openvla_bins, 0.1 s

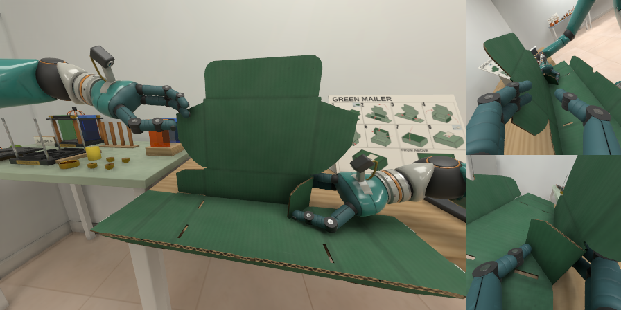R 131 99 323, -93 26 24, 4 -61 79, 45, tips 0 -28 144, 12 39 147, -12 31 146. L -109 -74 293, 95 30 -3, -25 73 -64, 36, tips 0 27 146, 12 -26 146, -12 -26 147. Base. Head 7 16. Camera 986, 0 -96 -27

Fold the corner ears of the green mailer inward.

128 128 128 128 128 128 91 128 128 128 128 128 128 128 128 128 131 117 137 137 135 120 73 128 128 128 128 128 128 128 128 128 128 128 128 128 128
